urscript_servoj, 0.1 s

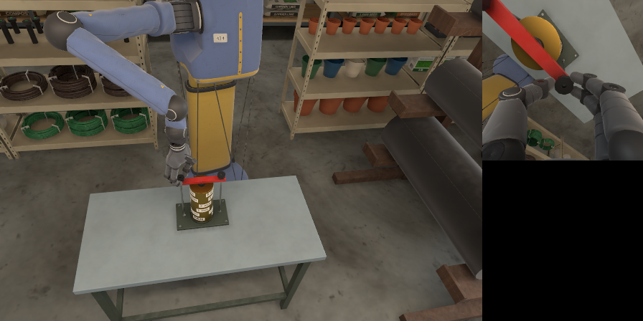R joints 116 55 -133 114 -65 5 -158, 669 -404 305, -1 0 -100, 54 -84 -1, 26, tips 0 -25 177, 15 23 178, -15 25 179. Torso joints 927. Base. Camera 1536 -563 1345, -61 31 -73, 37 92 8
servoj([2.0323, 0.9531, -2.3256, 1.9895, -1.1336, 0.0949, -2.7549])
rq_move(211)
set_thumb([0.000, -0.025, 0.177])
set_index([0.015, 0.023, 0.178])
set_middle([-0.015, 0.025, 0.179])
set_torso([0.927])
set_base([0.000, 0.000, 0.0000])

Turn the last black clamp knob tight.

servoj([2.0041, 0.9654, -2.2831, 1.9908, -1.1597, 0.0768, -2.4163])
rq_move(239)
set_thumb([0.000, -0.008, 0.170])
set_index([0.015, 0.013, 0.174])
set_middle([-0.015, 0.010, 0.173])
set_base([0.000, 0.000, -0.0003])
